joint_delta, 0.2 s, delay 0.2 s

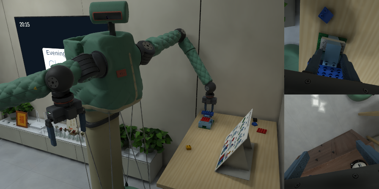R joints -56 76 74 129 95 -108 27, 441 -593 538, 0 0 -100, 0 100 0, 110. L joints 51 102 -102 109 79 -40 -66, 325 756 100, 0 0 -100, 97 24 0, 42. Torso joints 850. Base. Camera 1146 -990 970, -62 70 -35, 76 65 -4

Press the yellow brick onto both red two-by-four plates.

R501501502499502498501500 L521524523574467445588500 T497 B500500500
